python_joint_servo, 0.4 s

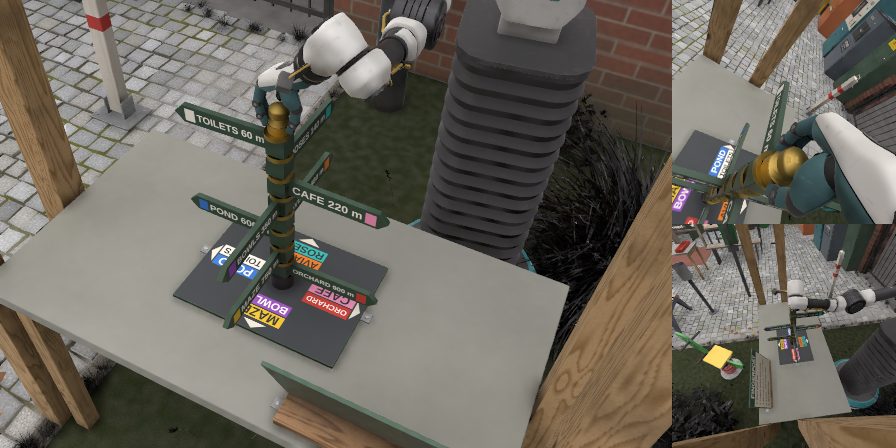R joints 76 7 31 -37 -111 90, 599 -412 460, 0 0 -100, -34 -94 0, 35, tips 15 22 124, 24 71 125, 6 72 125, -10 43 56, -22 42 51. Torso joints 448. Base. Camera 1460 -90 1187, -66 -16 -73, -28 96 4
arm.servo_j([1.327, 0.127, 0.536, -0.653, -1.942, 1.578])
arm.gripper.move(0.035)
arm.move_thumb(0.015, 0.022, 0.124)
arm.move_index(0.024, 0.071, 0.125)
arm.move_middle(0.006, 0.072, 0.125)
arm.move_ring(-0.010, 0.043, 0.056)
arm.move_little(-0.022, 0.042, 0.051)
torso.move(0.448)
base.move(0.000, 0.000, 0.000)

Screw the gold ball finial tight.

arm.servo_j([1.243, 0.131, 0.716, -0.658, -1.934, 1.402])
arm.gripper.move(0.020)
arm.move_thumb(0.015, 0.029, 0.123)
arm.move_index(0.023, 0.067, 0.124)
arm.move_middle(0.006, 0.068, 0.124)
arm.move_little(-0.021, 0.041, 0.051)
